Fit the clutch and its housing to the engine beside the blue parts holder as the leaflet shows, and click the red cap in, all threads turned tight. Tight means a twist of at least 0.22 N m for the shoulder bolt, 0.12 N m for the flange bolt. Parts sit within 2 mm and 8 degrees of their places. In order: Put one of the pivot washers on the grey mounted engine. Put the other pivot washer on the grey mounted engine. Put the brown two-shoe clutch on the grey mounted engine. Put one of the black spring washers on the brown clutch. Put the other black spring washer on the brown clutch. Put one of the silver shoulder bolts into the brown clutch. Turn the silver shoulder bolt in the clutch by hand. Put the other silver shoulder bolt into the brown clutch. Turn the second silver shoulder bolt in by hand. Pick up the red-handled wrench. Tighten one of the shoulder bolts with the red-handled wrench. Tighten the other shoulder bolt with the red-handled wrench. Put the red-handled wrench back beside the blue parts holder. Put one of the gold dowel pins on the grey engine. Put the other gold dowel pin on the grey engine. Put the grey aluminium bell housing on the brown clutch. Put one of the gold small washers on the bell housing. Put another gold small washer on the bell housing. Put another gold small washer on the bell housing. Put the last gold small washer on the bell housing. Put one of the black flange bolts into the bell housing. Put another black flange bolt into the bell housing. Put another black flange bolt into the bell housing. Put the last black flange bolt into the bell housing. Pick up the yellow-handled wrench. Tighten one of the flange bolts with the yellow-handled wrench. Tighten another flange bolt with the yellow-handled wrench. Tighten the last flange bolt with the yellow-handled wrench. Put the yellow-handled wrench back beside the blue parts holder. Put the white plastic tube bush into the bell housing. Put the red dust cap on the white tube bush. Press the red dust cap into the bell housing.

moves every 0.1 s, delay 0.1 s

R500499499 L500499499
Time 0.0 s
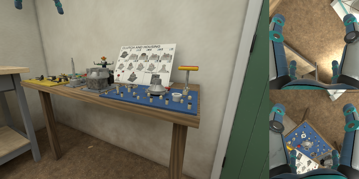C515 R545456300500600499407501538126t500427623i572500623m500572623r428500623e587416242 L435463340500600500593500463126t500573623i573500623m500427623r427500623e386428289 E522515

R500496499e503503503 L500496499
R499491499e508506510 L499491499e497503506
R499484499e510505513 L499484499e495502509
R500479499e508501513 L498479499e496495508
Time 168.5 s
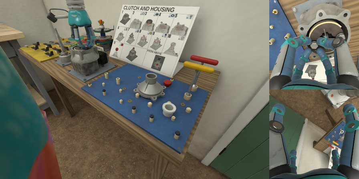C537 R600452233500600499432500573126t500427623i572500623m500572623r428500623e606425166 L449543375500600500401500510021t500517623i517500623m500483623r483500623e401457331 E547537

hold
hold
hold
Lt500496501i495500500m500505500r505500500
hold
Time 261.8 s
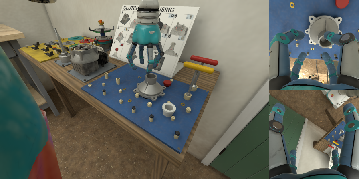C537 R600452233500600499432500573126t500427623i572500623m500572623r428500623e606425166 L511549337500600500597500522055t500534624i534500623m500466623r466500623e439494346 E547537

L507500493
L503500496
hold
hold
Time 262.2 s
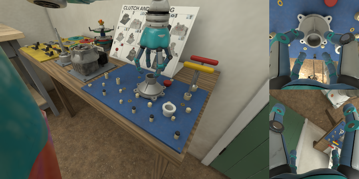C537 R600452233500600499432500573126t500427623i572500623m500572623r428500623e606425166 L516550333500600500597500522055t500534624i534500623m500466623r466500623e443496346 E547537

hold
L499503500
L499508500
L499513499
L499514499
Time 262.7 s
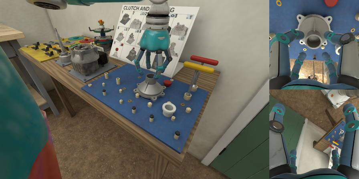C537 R600452233500600499432500573126t500427623i572500623m500572623r428500623e606425166 L516552333500600500597500522055t500534624i534500623m500466623r466500623e443497345 E547537

L499511499
L499507500
hold
L500500499
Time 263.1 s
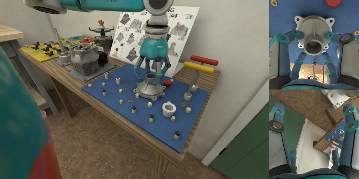C537 R600452233500600499432500573126t500427623i572500623m500572623r428500623e606425166 L516557333500600500597500522055t500534624i534500623m500466623r466500623e443499344 E547537

hold
hold
Lt500495500i496500500m500504500r504500500
Lt500494500i495500500m500505500r505500500
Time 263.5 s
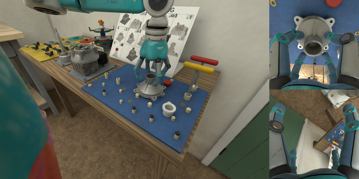C537 R600452233500600499432500573126t500427623i572500623m500572623r428500623e606425166 L516557333500600500597500522055t500534624i534500623m500466623r466500623e443499344 E547537

Lt500494500m500505500r505500500
Lt500494500i495500500m500505500r505500500
Lt500494500i495500500m500505500r505500500
Lt500494500i495500500m500505500r505500500
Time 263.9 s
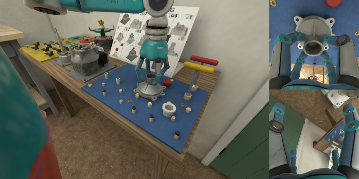C537 R600452233500600499432500573126t500427623i572500623m500572623r428500623e606425166 L516557333500600500597500522041t500526624i528500623m500472623r472500623e443499344 E547537

Lt500498499i495500500m500505500r505500500
Lt500500499i501500500m500505500r505500500
Li501500500m500500499r505500500
Lt500492498i491500497m500509497r508500497
Lt500483493i478500490m500521490r519500490
Lt500478489i470500484m500529484r527500484
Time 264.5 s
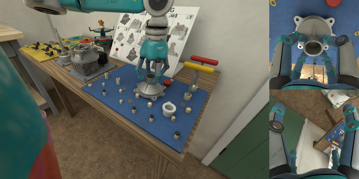C537 R600452233500600499432500573126t500427623i572500623m500572623r428500623e606425166 L516557333500600500597500522035t500523623i526500623m500475623r478500623e443499344 E547537

Li471500485
Lm500528485r525500486
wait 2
L499494500
L499491500
L500489499t500479489i470500483m500530483r526500484
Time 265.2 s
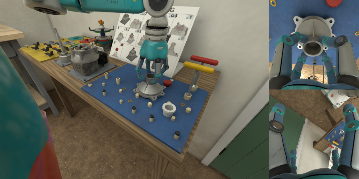C537 R600452233500600499432500573126t500427623i572500623m500572623r428500623e606425166 L516557333500600500597500522032t500522623i525500623m500476623r479500622e443499344 E547537

L499488500t500481490i471500485m501528485r525500486
L495485503500496500500t500478488i468500482m501531482r528500483
L489483507500492500500t500476486i465500479m501534479r531500480
L479480512500486500500t500474484i462500475m501537475r534500477
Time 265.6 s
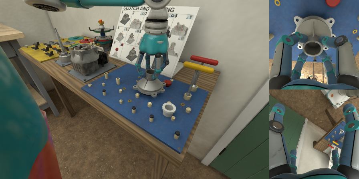C537 R600452233500600499432500573126t500427623i572500623m500572623r428500623e606425166 L515553334500600500597500524032t500522623i525500623m500476623r479500622e442497345 E547537

L469478518500480500500m501537475
L461476523500476500500m501537475r533500477
L458476525500475500500t500475485m501538475
L464480522501479500500
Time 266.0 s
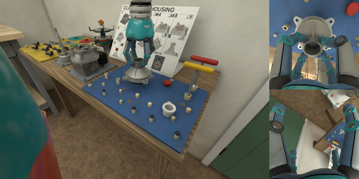C537 R600452233500600499432500573126t500427623i572500623m500572623r428500623e606425166 L503545341500600500587500550032t500521622i525500623m500476623r480500622e430490345 E547537

L472484517501483500500
L478487513500486500500
L479488513500488500500
L474486516500485500500
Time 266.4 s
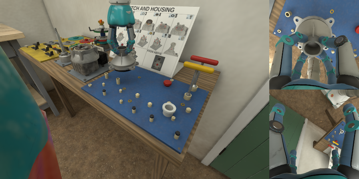C537 R600452233500600499432500573126t500427623i572500623m500572623r428500623e606425166 L490538349500600500570500572032t500521622i525500623m500476623r480500622e417481343 E547537

L468482520500481500500i462499475m501538475
L465481521500480500500i462499475m501538475r533499477
L468482519500481500500i462499475m501538475r533499477
L474485516501484500500i462499475m501538475r533499477
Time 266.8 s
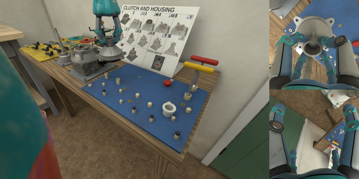C537 R600452233500600499432500573126t500427623i572500623m500572623r428500623e606425166 L477532358500600500549500587032t500521622i525500623m500476623r480500622e407470338 E547537

L478488513501487500500i462499475m501538474r533499477
L478488513500487500500i462499475m502538474r533499477
L474486516500485500500i462499475m502538474r533499477
L466484521500480500500i462499475m502538474r533499477
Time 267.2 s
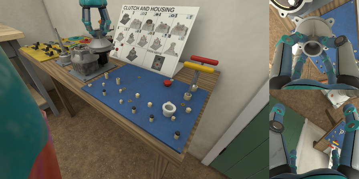C537 R600452233500600499432500573126t500427623i572500623m500572623r428500623e606425166 L467528364500600500529500596032t500521622i525500623m500476623r480500622e402461333 E547537

L459484525500476500500i462499475m502538474r533499477
L460488524500477500500i462499475m502538475r533499478
L466493520501481501500i462499475m502538475r533499478
L478500513501487501500i462499474m502538474r533499477
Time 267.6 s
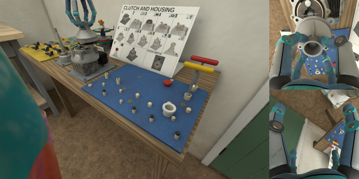C537 R600452233500600499432500573126t500427623i572500623m500572623r428500623e606425166 L451523374501600500497500600032t500521622i525500623m500476623r480500622e398451327 E547537

L489504506500492500500i462499474m502538474r533499477
L496505502500496500500i462499475m502538475r533499478
L498501500500498500500i462499475m502538475r533499478
L499499500i462498474m502538474r533499477
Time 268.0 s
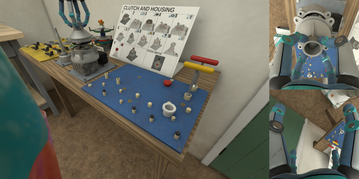C537 R600452233500600499432501573126t500427623i572500623m500572623r428500623e606425166 L445524378500600500483500598032t500521622i525500623m500476623r480500622e398450326 E547537

Li462498474m502538474r533498477
Li462498474m502538474r533498477
Li462498475m502538475r533498478
Lt500475486i462498475m502538475r533498478
L499501501499500501500i462498474m503538474r533498477
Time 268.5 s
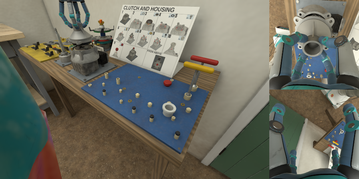C537 R600452233500600499432501573126t500427623i572500623m500572623r428500623e606425166 L445525378500600500482500598032t500521622i525500623m500476623r480500622e398450326 E547537

L498505503498501502500i462498474m503538474r533498477
L498509503i462498474m503538474r533498477
L499511501i462498474m503538474r533498477
L499509500i462498474m503538474r533498477
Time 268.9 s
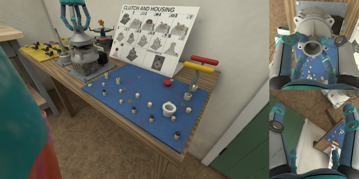C537 R600452233500600499432501573126t500427623i572500623m500572623r428500623e606425166 L445528380498600498483501599032t500521622i525500623m500476623r480500622e398453328 E547537

L499506499i462498474m503538474r533498477
Li462498474m503538474r533498478
Li462498474m503538474r533498478
Li462498474m503538474r533498478
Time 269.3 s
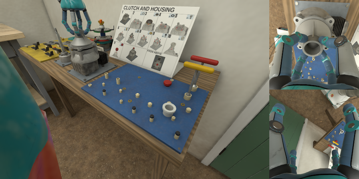C537 R600452233500600499432501573126t500427623i572500623m500572623r428500623e606425166 L444531380498600498483501599032t500521622i525500623m500476623r480500622e399455329 E547537

Li462498474m503538474r533498478
Li462498474m503538474r533498478
L500498500i462498474m503538474r532498478
L500499500t501476486i462498474m503538474r532498478
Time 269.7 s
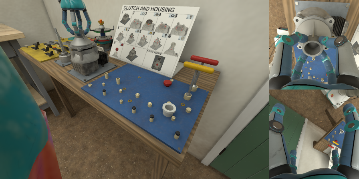C537 R600452233500600499432501573126t500427623i572500623m500572623r428500623e606425166 L444531380498600498483501599032t500521622i525500623m500476623r480500622e398455329 E547537

Li461498474m503538474r532498478
L499501499i461498474m503538474r532498478
L499502499i461498474m503538474r532498478
L500501499i461498473m503538474r532498478
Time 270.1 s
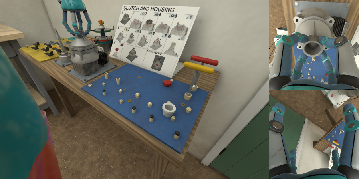C537 R600452233500600499432501573126t500427623i572500623m500572623r428500623e606425166 L444532380498600499483501599032t500521622i525500623m500476623r480500622e399456329 E547537

L500500499t501476486i461498473m503538474r532498478
Lt501476486i461498473m503538474r532498478
Lt501476486i462498474m503538474r532498478
Lt501476486i462498473m503538473r532498478
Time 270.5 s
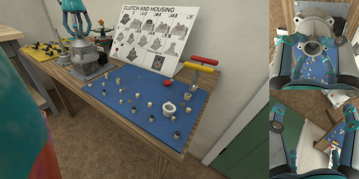C537 R600452233500600499432500573126t500427623i572500623m500572623r428500623e606425166 L444533380498600499483501599032t500521622i525500623m500476622r480500622e399456329 E547537

Lt501476486i461498473m503538474r532497478
L500500499t500481490i469498482m502531482r526498485
Lt500493497i488499496m501512496r510499496
Lt500501500i501500500m500499500r499500500
Lt500502500i502500500m500498500r498500500
Lt500502500i502500500m500497500r497500500
Lt500503500i503500500m500496500r497500500
Lt500508500i506500500m500494500r492500500
Lt500507500i505500500m500496500r493500501
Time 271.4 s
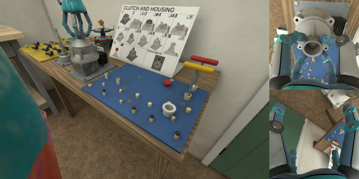C537 R600452233500600499432500573126t500427623i572500623m500572623r428500623e606425166 L445533380498600498483501599039t500525623i529500623m500472623r476500622e399456329 E547537

L499498500i501500500
hold
Li499500500r498500500
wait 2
L500495499
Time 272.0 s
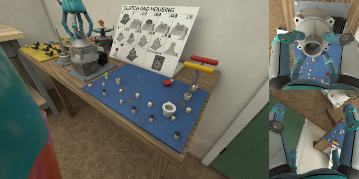C537 R600452233500600499432500573126t500427623i572500623m500572623r428500623e606425166 L444533380498600498483501599050t500532623i532500623m500468623r469500623e399456329 E547537

L500490499
L500488500
L499489500
L499492500
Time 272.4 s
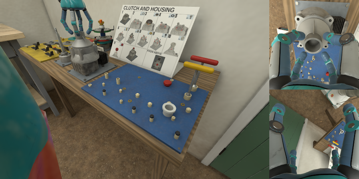C537 R600452233500600499432500573126t500427623i572500623m500572623r428500623e606425166 L444530380498600498483501599050t500532623i532500623m500468623r468500623e398455329 E547537

hold
hold
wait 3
L500500499
hold
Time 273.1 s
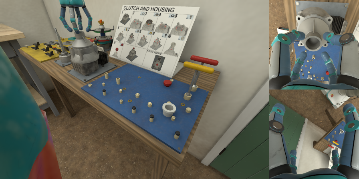C537 R600452233500600499432500573126t500427623i572500623m500572623r428500623e606425166 L444529380498600499483501599050t500532623i532500623m500468623r468500623e398454329 E547537

hold
L499499500
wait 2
Lt500506502i509500502m500494502r491500502
Lt500519504i526500503m500481504r474500503
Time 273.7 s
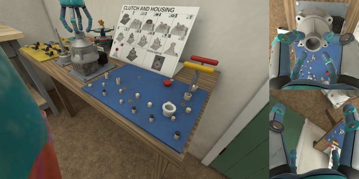C537 R600452233500600499432500573126t500427623i572500623m500572623r428500623e606425166 L444529380498600498483501599050t500532623i532500623m500468623r468500623e398454329 E547537

Lt500529503i552500493m500468502r449500493
Lt500531499i548500488m500466498r452500488
Lt500522496i537500483m500476496r463500484
Lt500512497r481500488
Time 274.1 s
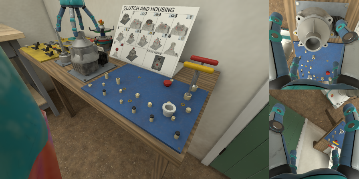C537 R600452233500600499432500573126t500427623i572500623m500572623r428500623e606425166 L444529380498600498483501599116t500565626i582500619m500435626r419500619e398454329 E547537

Lt500505498i511500492r490500492
Li505500497r495500496
Lt500496500m500504500
L501497498500502500500t500487500m500512500
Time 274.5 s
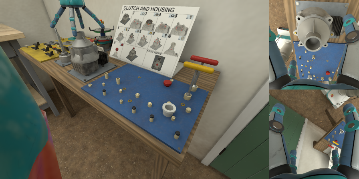C537 R600452233500600499432500573126t500427623i572500623m500572623r428500623e606425166 L444529380498600498483501599126t500572623i596500609m500428623r404500609e398454329 E547537

L503495497500504500500m500512500
L506495494500507500500t500490499m500510499
L510497491500510500500t500494500m500510500
L513498488500513500500t500495500m500511500
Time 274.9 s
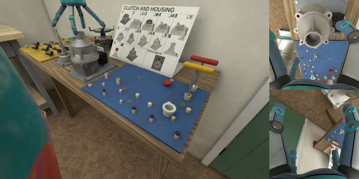C537 R600452233500600499432500573126t500427623i572500623m500572623r428500623e606425166 L446528378498600499491501600103t500558623i596500609m500442623r404500608e398454328 E547537

L516498485499515499500t500495500m500512500
L519499482499518499500t500494500m500511499
L521500480500521500500t500493500m500512495
L523501480500522500500t500492500m500512491
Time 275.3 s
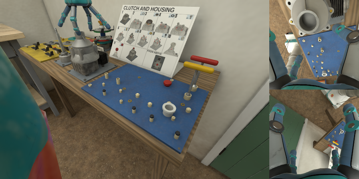C537 R600452233500600499432500573126t500427623i572500623m500572623r428500623e606425166 L454528371498600499515502599082t500551623i596500609m500456623r404500608e399454329 E547537

L523502480499522499500t500492499m500513489
L520502482499520499500t500492497m500511492
L517501484500517500500t500491494m500511496
L515500486500514500500t500489491m500510499
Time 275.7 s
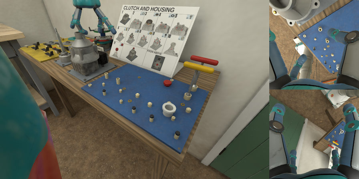C537 R600452233500600499432501573126t500427623i572500623m500572623r428500623e606425166 L463529363499600499545502589056t500541621i596500609m500471612r404500608e400458331 E547537

L513501488500512499500t500489491m500505500
L511501489500511499500t500491494m500505500
L511501489500511500500t500493497m500504500
L513502488500513500500t500494499
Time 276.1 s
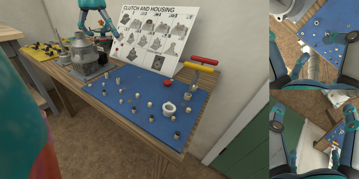C537 R600452233500600499432500573126t500427623i572500623m500572623r428500623e606425166 L469530358499600499560501580035t500527612i596500609m500479611r404500608e402462333 E547537

L515504487499514500500t500495500
L517505485499517500500t500494500
L519507482500520500500t500497499m500503498r501500501e513513509
L520511481500522499500t500494496i497500503m500511494r504500503e514518509
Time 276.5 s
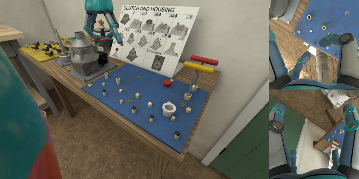C537 R600452233500600499432501573126t500427623i572500623m500572623r428500623e606425166 L476532352499600499578502563026t500521611i596500609m500481611r404500608e405468336 E547537

L522515480500524499500t500499499i501500500m500503499r501500500e515524509
L520520481500525500500t500496498i497500502m500506497r503500502e518525509
L519523483500525500500t500501502i501500499m500494503r497500498
L516527486500525500500t500501502i503500497r498500499
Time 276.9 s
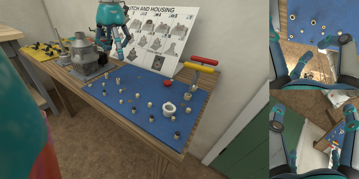C537 R600452233500600499432501573126t500427623i572500623m500572623r428500623e606425166 L485540344499600500595501532016t500517609i593500611m500488608r406500610e412477340 E547537

L512529488500525499500i502500498r498500498
L509529491500524499500i503500497
L506528493500522500500i503500497
L504525496500519500500i503500497r497500497
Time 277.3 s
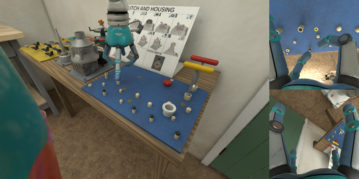C537 R600452233500600499432500573126t500427623i572500623m500572623r428500623e606425166 L490552340500600500600500495023t500518611i593500612m500482611r406500611e417487342 E547537

L502522498500516500500r497500497
L501516498500513500500
L500511498500509500500r497500497
L500508499500507500500i506500495
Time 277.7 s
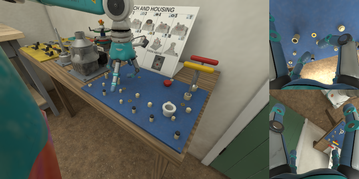C537 R600452233500600499432500573126t500427623i572500623m500572623r428500623e606425166 L491561339500600499596500473023t500519611i592500612m500482611r407500611e420492342 E547537

L499507500500506500500
L500505500500504499500i503500497
L500502500500502499500i502500498
hold
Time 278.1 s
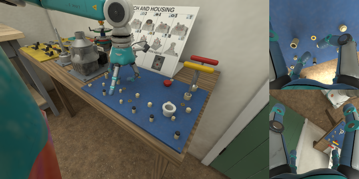C537 R600452233500600499432500573126t500427623i572500623m500572623r428500623e606425166 L491564339500600499594499466023t500519611i595500610m500482611r407500611e420494341 E547537

Li502500498
Li503500497
hold
L500500499
L499506499
L499513500
L499519500501500500500
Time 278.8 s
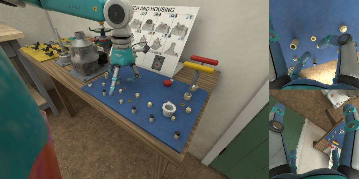C537 R600452233500600499432500573126t500427623i572500623m500572623r428500623e606425166 L491565339500600499594500466023t500519611i594500610m500482611r407500611e420495341 E547537

L499522499
L498518499
L499511500
hold
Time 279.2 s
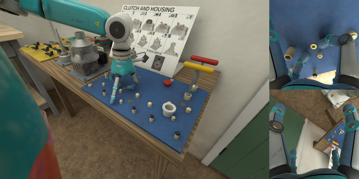C537 R600452233500600499432500573126t500427623i572500623m500572623r428500623e606425166 L491574339500600500594500466023t500519611i594500610m500482611r407500611e421499340 E547537

Lr496500496
Lr496500496
Lr495500496
Lt500497501i502500498m500503501r498500498
Lt500496501m500504501
